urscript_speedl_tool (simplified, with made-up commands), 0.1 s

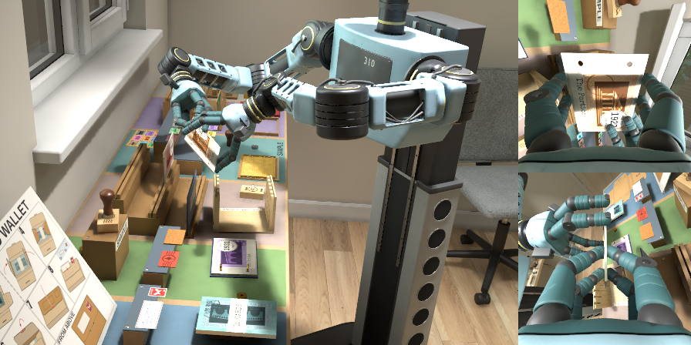R -118 534 1380, 35 45 -82, -77 64 2, 0, tips 19 -5 130, 19 8 131, -19 7 130, -19 -6 130. L -96 553 1306, -76 65 3, -65 -76 2, 99, tips 19 57 132, 19 -57 132, -19 -58 132, -19 57 133. Base. Camera 795, 2 42 90, 100 -6 0

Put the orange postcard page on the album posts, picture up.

right: speedl(in_tool([0.000, 0.000, 0.000, 0.00, 0.00, 0.00]), a=5)
right: rq_move(255)
right: set_thumb([0.000, -0.162, 0.098])
right: set_index([0.000, 0.225, 0.170])
right: set_middle([0.000, 0.233, 0.168])
right: set_ring([0.000, -0.211, 0.165])
left: speedl(in_tool([0.000, 0.000, 0.000, 0.00, 0.00, 0.00]), a=5)
left: rq_move(67)
left: set_thumb([0.000, 0.000, 0.000])
left: set_index([0.000, 0.000, 0.000])
left: set_middle([0.000, 0.000, 0.000])
left: set_ring([0.000, 0.000, 0.000])
set_base([0.000, 0.000, 0.00])
